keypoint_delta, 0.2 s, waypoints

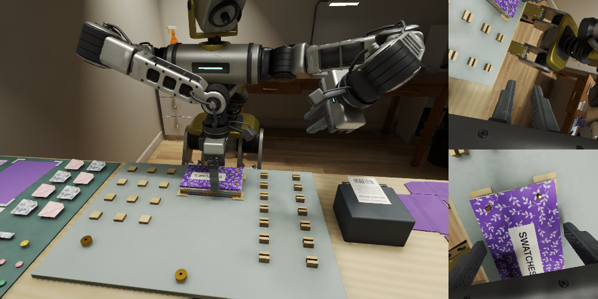R -25 399 570, 0 100 0, -13 0 -99, 108. L 194 238 535, -28 72 64, -7 -68 73, 22. Base. Camera 445, -1 49 87, 100 2 0

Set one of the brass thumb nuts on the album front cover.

R500497500501500504499500496 B500500500
